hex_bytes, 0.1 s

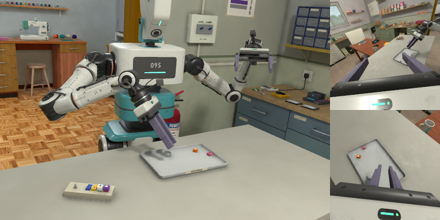R 51 433 992, 60 78 -16, -25 0 -97, 26. L 391 211 1318, -22 30 -93, -97 7 25, 128. Base. Camera 518, 2 30 95, 100 -7 0

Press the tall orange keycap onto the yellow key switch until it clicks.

8606F58547E37F982DCB4800800800800800800000800800800
